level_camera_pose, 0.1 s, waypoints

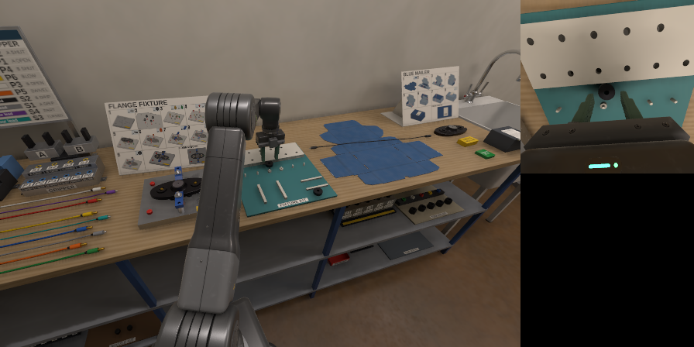R 40 568 802, 0 100 0, 96 0 28, 49. Camera 627, 0 63 77, 100 0 0
R510642450500600500596500528049

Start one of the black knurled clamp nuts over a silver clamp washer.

R510642451500600500596500529049
